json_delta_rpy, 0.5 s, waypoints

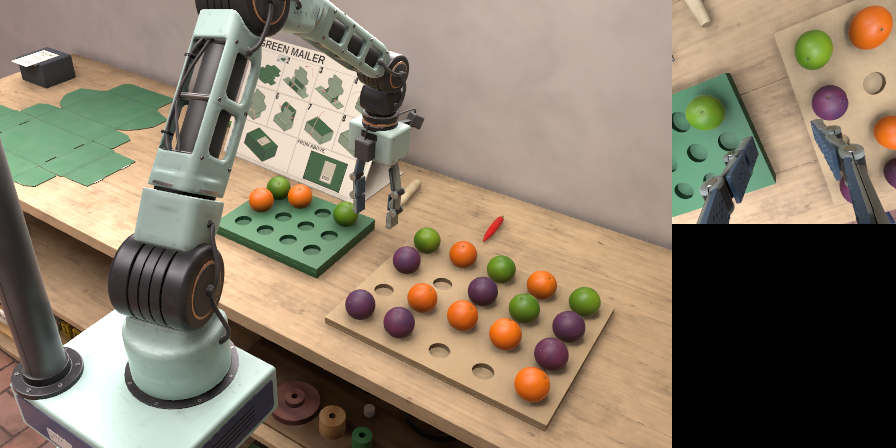R 556 18 124, 0 1 -100, -11 -99 -1, 67. Base. Camera -401 -537 842, 69 46 -56, 56 -83 0

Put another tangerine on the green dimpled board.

{"arm": {"position": {"x": -82.1, "y": -153.8, "z": -32.6}, "rotation": {"roll": -0.4, "pitch": 0.2, "yaw": -24.7}}}
